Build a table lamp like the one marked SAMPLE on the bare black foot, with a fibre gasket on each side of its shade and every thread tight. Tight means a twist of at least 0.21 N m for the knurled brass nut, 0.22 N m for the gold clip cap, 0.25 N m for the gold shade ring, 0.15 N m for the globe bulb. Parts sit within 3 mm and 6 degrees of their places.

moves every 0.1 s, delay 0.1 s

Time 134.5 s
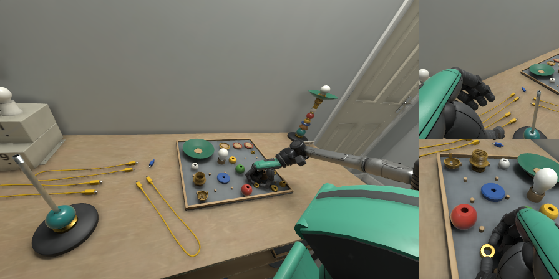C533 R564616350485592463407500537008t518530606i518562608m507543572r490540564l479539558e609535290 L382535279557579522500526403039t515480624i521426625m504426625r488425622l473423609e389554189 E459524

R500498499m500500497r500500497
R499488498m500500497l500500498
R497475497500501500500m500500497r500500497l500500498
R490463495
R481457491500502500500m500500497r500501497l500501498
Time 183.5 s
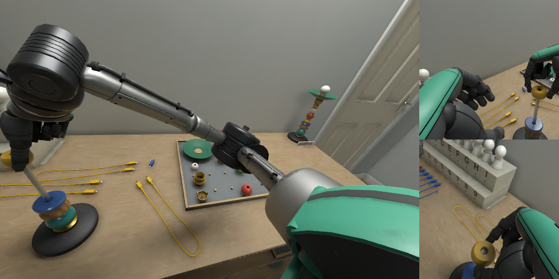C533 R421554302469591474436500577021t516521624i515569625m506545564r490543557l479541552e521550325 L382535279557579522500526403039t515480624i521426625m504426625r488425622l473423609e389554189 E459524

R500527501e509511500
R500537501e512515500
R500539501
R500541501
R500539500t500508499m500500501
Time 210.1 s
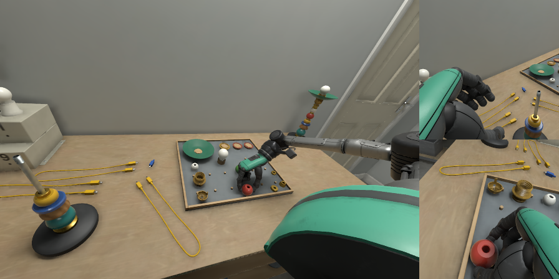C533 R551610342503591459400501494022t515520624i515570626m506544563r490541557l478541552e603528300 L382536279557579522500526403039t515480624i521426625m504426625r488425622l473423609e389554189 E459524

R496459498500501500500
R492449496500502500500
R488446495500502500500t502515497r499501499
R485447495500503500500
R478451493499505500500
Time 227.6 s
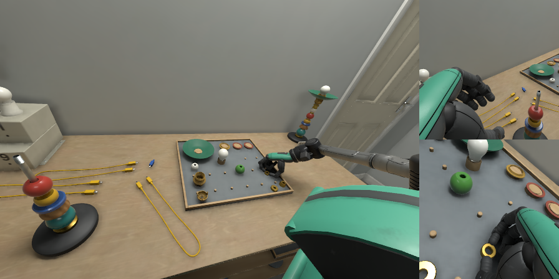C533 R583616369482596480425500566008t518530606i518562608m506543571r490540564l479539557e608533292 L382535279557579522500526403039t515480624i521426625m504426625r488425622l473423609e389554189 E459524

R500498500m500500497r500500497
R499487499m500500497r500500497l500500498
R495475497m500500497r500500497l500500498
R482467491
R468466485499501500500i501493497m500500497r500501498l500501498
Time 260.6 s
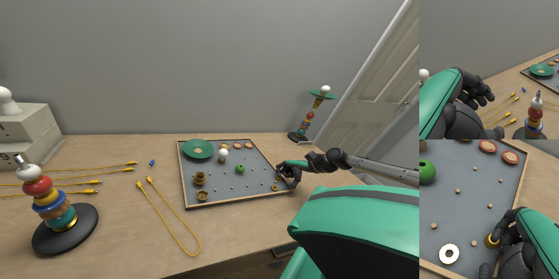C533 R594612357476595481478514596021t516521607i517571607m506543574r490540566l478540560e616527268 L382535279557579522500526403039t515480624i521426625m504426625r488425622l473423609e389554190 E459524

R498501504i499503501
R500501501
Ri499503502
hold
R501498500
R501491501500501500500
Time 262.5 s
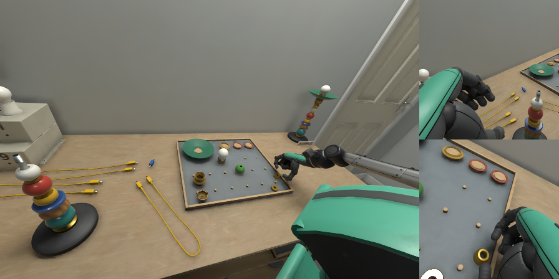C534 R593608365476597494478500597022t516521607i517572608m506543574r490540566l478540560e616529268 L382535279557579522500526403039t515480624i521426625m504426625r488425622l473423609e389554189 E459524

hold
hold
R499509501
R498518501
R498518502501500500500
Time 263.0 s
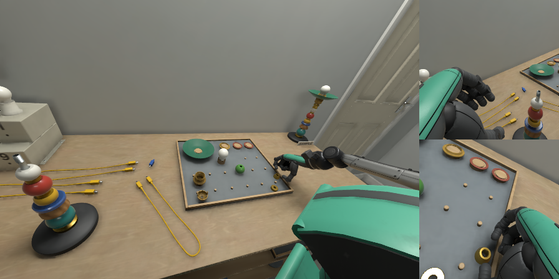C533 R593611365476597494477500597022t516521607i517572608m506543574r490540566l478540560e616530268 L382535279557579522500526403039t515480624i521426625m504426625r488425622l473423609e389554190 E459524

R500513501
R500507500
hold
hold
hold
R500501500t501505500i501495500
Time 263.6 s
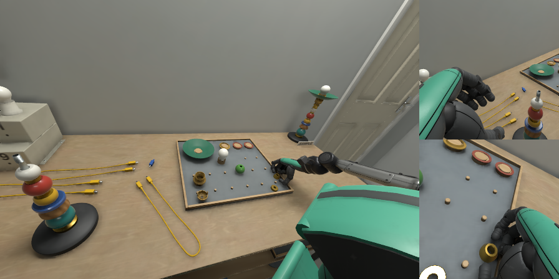C533 R592616365476597495477500597022t516521607i517572608m506543574r490540566l478540560e616532270 L382535279557579522500526403039t515480624i521426625m504426625r488425622l473423609e389554189 E459524

R500502500
Ri501495500
Ri500495500
Rt500502500i500495500
Rt500502500i500495500
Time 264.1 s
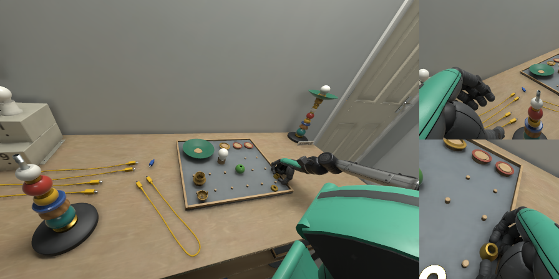C533 R592616365476597495477500597014t517525607i517565608m506543574r490540566l478540560e616532270 L382535279557579522500526403039t515480624i521426625m504426625r488425622l473423609e389554189 E459524

Rt500501500i500499500
Rt500501499i501498499l501500499
Rt500504498i501496497m500500497r500500497l501500498
Ri501495497l501500497
Rt500505498i501493497m500500497r500500497
R500498500t500504499i501494498m500500497r500500497l500500498
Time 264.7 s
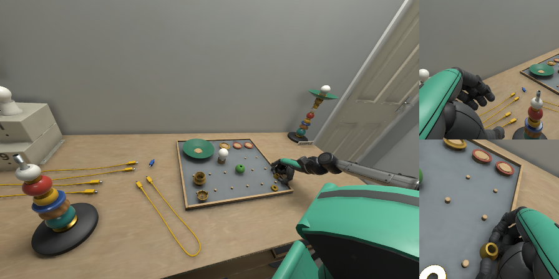C533 R592616365476597495477500597011t518527606i518564608m506543571r490540563l479540557e616532270 L382535279557579522500526403039t515480624i521426625m504426625r488425622l473423609e389554189 E459524

R499487500t500502499i501496499m500500497r500500497l500500498
R498474499t500501499m500500497l500500498
R492462495i500496499m500501498r500501498l500501498
R486454493500499500500
R480451492499498500500
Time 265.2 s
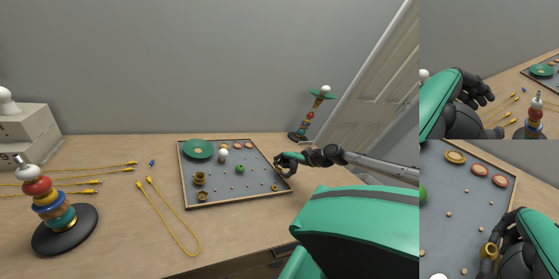C534 R589601364476597495477499597012t518527606i517564608m506544567r490541559l479541554e616525265 L382535279557579522500526403039t515480624i521426625m504426625r488425622l473423609e389554189 E459524

R475453492499498500500i501495498
R467460492499497500500t500502499m500500499r499501499
R460467491500497500500t499503498i501494497m500500498l500500499
R454475491500496500500m500500497r500501498l500501498
R451481492500496500500t499504498i501493497r500501498
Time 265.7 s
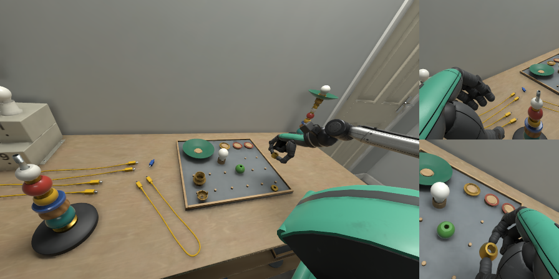C533 R570581359478597494472500596011t518528607i518564608m506544565r490542558l478541553e614514262 L382535279557579522500526403039t515480624i521426625m504426625r488425622l473423609e389554189 E459524

R449487492499496500500t500504498m500501498r500501498l500501498
R448490492500496501500
R448490492500496501500r500501499
R448490492500496500500t499503498i501494497
R448490492500496500500i501493497
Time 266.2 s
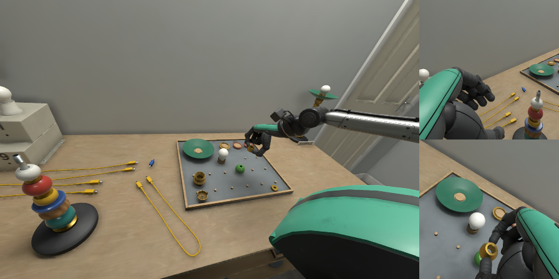C533 R542575355478597492465500594012t518528607i518564608m506545563r490543556l478542551e610508271 L382535279557579522500526403039t515480624i521426625m504426625r488425622l473423609e389554189 E459524

R447490492500496500500i501494497
R448490492500497501500i501493497
R449490491500497501500t500504498
R449490488500496500500
R449490487501496500500
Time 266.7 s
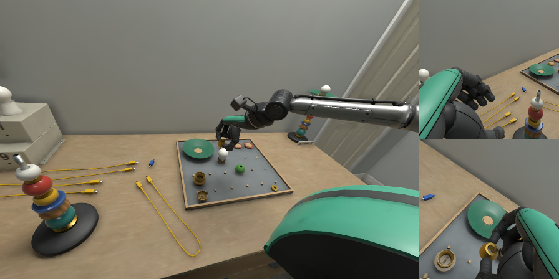C533 R516570351479597490459500591012t518528607i518564608m506545563r490543556l478542551e607508284 L382535279557579522500526403039t515480624i521426625m504426625r488425622l473423609e389554189 E459524

R449490485501496501500
R451489483500496501500
R458490484500497500500
R465492487500498500500e468573541
R465492486500497501500
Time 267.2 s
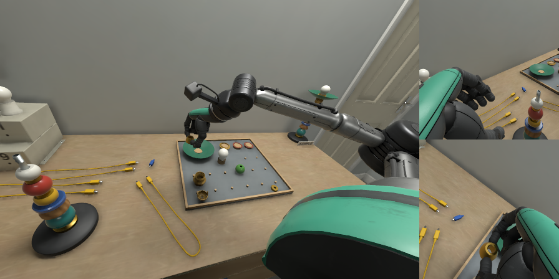C533 R491565343480597489453500588012t518528607i518564608m506545563r490543556l478542551e597529307 L382535279557579522500526403039t515480624i521426625m504426625r488425622l472423609e389554189 E459524

R459491481501496501500
R454491476501496500500e439537529
R452489473500496499500t499503498i501494497e438520525
R453489471500495500500t499502498
R455490471500496500500t499503498
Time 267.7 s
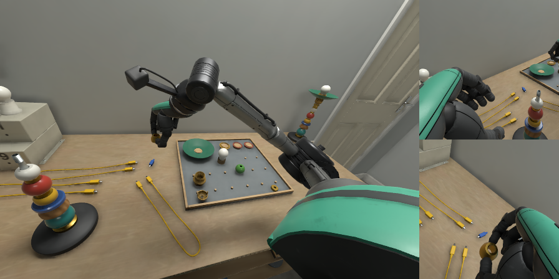C534 R468560332480597487448500585012t518528607i518564608m506545563r490543556l478542551e569555323 L382535279557579521500526403039t515480624i521426625m504426625r488425622l473423609e389554189 E459524

R456491471500496500500i501493497
R455490471501496501500t499501499i501495498
R454490471500496501500t500500499i501496498m500499502r500499502l501499502
R455490471500496500500i501495498m500499503
R455490471500496500500m500499503r500499503l501499502
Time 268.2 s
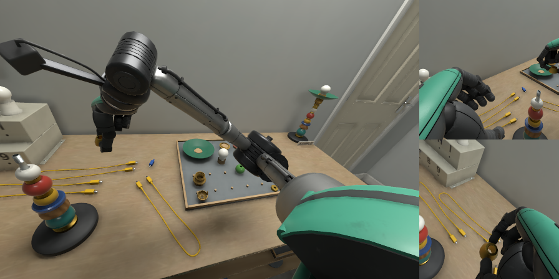C534 R444556316481597486441501581012t517527607i518564608m506545564r490542557l478541552e538556327 L382535279557579521500526403039t515480624i521426625m504426625r488425622l473423609e389554189 E459524

R455490471500496501500t500502499r500500501
R457490472500496501500t499503499i501495498
R465492476500497501500m500500499r500500499l500500499
R474494483500498501500t499504498i501494497m500501498r500501498
R487497491i501493497l500501498
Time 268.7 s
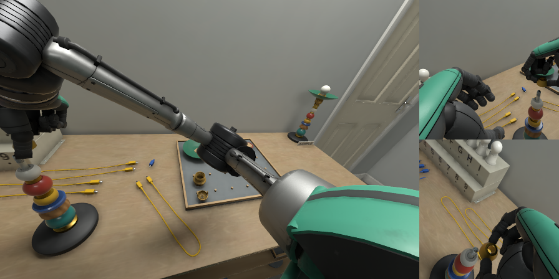C533 R422551302482597485436501577011t517527607i518564608m506544566r490542558l479541553e513551321 L382535279557579522500526403039t515480624i521426625m504426625r488425622l473423609e389554189 E459524

Rt500502499i501495498m500501498
Rt500500499i501496498m500499500l500500501
Rm500499502r500499502
R500499500i500496498m500499503l501499502
Rr500499502
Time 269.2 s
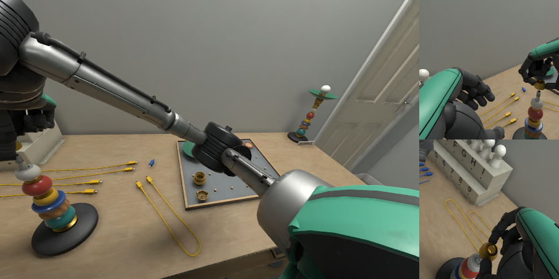C534 R420551301482597485436500577012t518527607i518564608m506544565r490542558l478541553e510550320 L382535279557579522500526403039t515480624i521426625m504426625r488425622l473423609e389554189 E459524

R500501500
R500504500e503499502
R501505500
R501505500
R501505500
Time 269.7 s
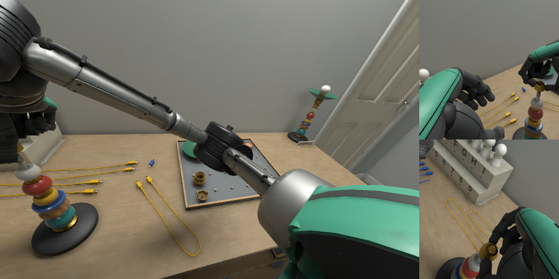C534 R420552301481597484436500577012t518527607i518563608m506544567r490542559l479540554e511550320 L382535279557579522500526403039t515480624i521426625m504426625r488425622l472423609e389554189 E459524

R500505500
R500505500
R501505500
R501505499
R500506499
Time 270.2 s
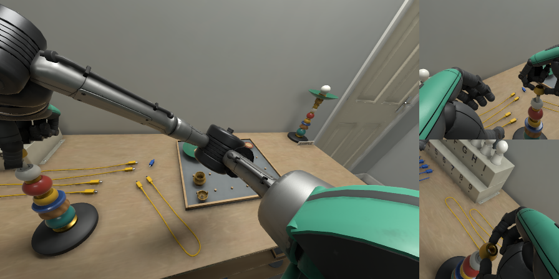C534 R420555301482597485436500577012t518527607i518563608m506544567r490542559l479540554e512551320 L382535279557579522500526403039t515480624i521426625m504426625r488425622l473423609e389554189 E459524

R500506500
R500505500
R500505500
hold
hold
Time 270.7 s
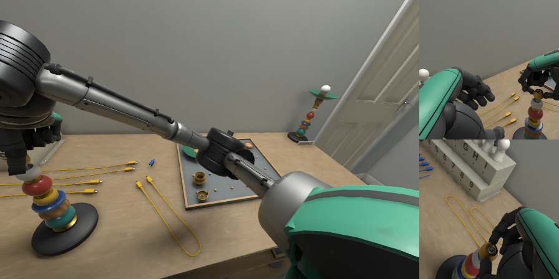C534 R420559301482597484436500577012t518527607i518563608m506544567r490542559l479540554e512553320 L382535279557579522500526403039t515480624i521426625m504426625r488425622l473423609e389554189 E459524

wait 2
R501503500
R500507500
R500509500
R500507500
R501504500
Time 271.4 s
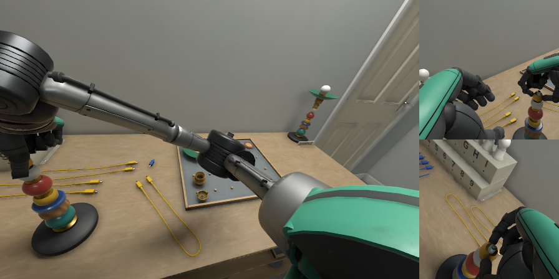C534 R420562301482597485436500577012t518527607i518563608m506544567r490542559l479540554e513555320 L382535279557579522500526403039t515480624i521426625m504426625r488425622l472423609e389554189 E459524

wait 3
Ri500498499
Rt499500500i500499500
Rt500499500i500501500
Rt500498500i500502500
Rt500497500i500503500
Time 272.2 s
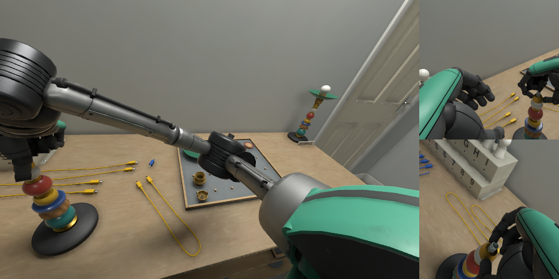C534 R420562301482597485436500577014t518525607i518565608m506544567r490542559l479540554e514555320 L382535279557579522500526403039t515480624i521426625m504426625r488425622l473423609e389554189 E459524

Rt500497500
Rt499496500i499506500m500500503r500500502l500500502
Rt499499500m500500505r500500503l500500503
Rm500500505r499500503l500500503
Rm500500504
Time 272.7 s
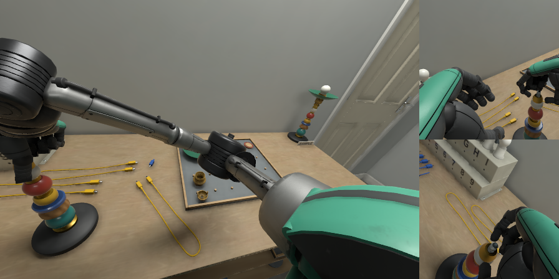C534 R420562301482597485436500577021t517522607i517571608m506544571r490542562l479540556e514555320 L382535279557579522500526403039t515480624i521426625m504426625r488425622l473423609e389554189 E459524

Rr500500502l500500502
Rm500500502r500500502
hold
Rr500499501l500499501
Rr500499501
R506498504t500497500i500502500
R518495513r500499501l501500501
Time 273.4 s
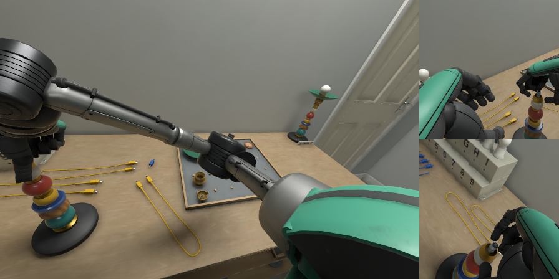C534 R421562302482597485436500577021t517522607i517572608m506544574r490541565l478539559e515555321 L382535279557579522500526403039t515480624i521426625m504426625r488425622l473423609e389554189 E459524

R531496521501497500500
R541501524502494500500
R546508524503491500500e556507511
R548513522503490500500e563506507
R548515520503489500500
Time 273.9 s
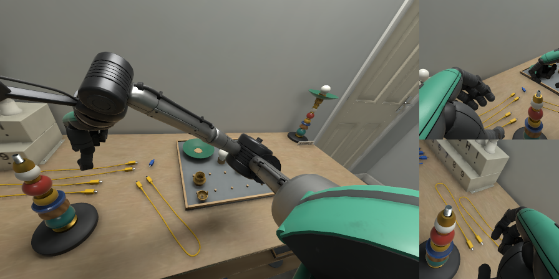C534 R439563312483598486429497570024t517520607i517574608m506544574r490540566l479539560e532558325 L382535279557579522500526403039t515480624i521426625m504426625r488425622l473423609e389554189 E459524

R548516520503489499500
R547516520503489499500
R547515520502489499500
R548516519502489499500
R549516517502489499500e569462474
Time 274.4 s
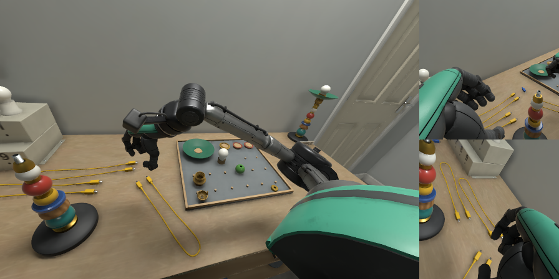C534 R468573324486598489415494552024t517519607i517574608m506544574r490540566l479539560e576555320 L382535279557579522500526403039t515480624i521426625m504426625r488425622l473423609e389554189 E459524

R549516516502489499500e564444469
R549516515502489499500
R549516514502489499500
R549515513502489499500
R550515514502489500500
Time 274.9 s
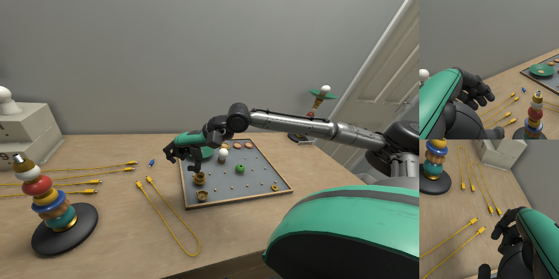C534 R495581332490599491406494533024t517520607i517574608m506544574r490540566l479539560e601522301 L382535279557579522500526403039t515480624i521426625m504426625r488425622l472423609e389554189 E459524

R550515513502489500500
R551515511502489500500
R551515510502488499500
R550515509503488499500
R550515508502488499500
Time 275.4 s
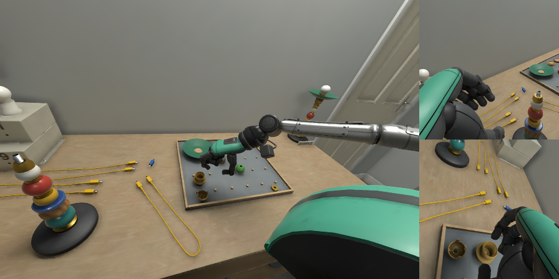C534 R522589338492600494401493514024t517519607i517574608m506544574r490540566l479539560e608516287 L382535279557579522500526403039t515480624i521426625m504426625r488425622l473423609e389554189 E459524

R551516508502488498500
R551516509502489498500
R551515509502489498500
R550515509502488498500
R550516509502488498500
